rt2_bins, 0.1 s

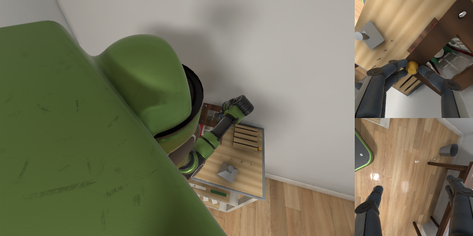R 340 -317 110, 40 -15 -90, 85 -31 43, 126, tips 0 -75 146, 12 74 147, -12 74 147. L 506 448 210, 0 -5 -100, 6 100 -5, 22, tips 0 18 145, 12 -21 147, -12 -20 146. Base. Head 68 55. Camera 60 68 998, 22 54 -82, 93 -38 0

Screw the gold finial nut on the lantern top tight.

0 128 128 128 128 128 128 0 128 128 128 128 128 128 128 128 128 128 127 127 128 127 167 222 128 128 128 128 128 128 128 128 128 128 128 128 128 128
